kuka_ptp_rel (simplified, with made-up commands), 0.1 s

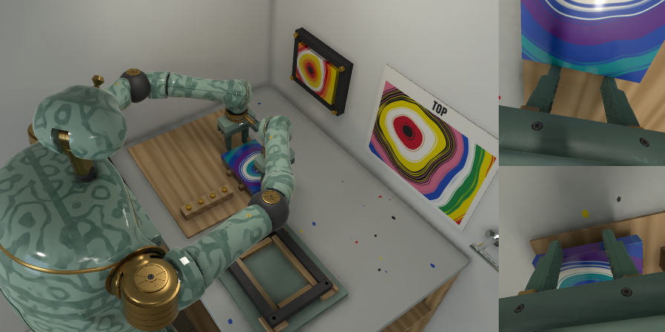R joints 90 -4 -90 50 -129 104 114, 569 22 54, -1 -2 -100, -100 4 1, 48. L joints 87 33 -85 76 114 -106 -16, 577 221 54, 0 3 -100, -100 4 0, 48. Torso joints 308. Base. Camera -23 -673 1118, 40 55 -74, 81 -59 0

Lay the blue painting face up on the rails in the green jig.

R: PTP_REL {A1 1.30, A2 0.52, A3 0.08, A4 0.95, A5 0.46, A6 1.19, A7 -0.20}
R: GRIP(48.1)
L: PTP_REL {A1 1.30, A2 0.01, A3 0.00, A4 0.36, A5 1.60, A6 -1.41, A7 1.01}
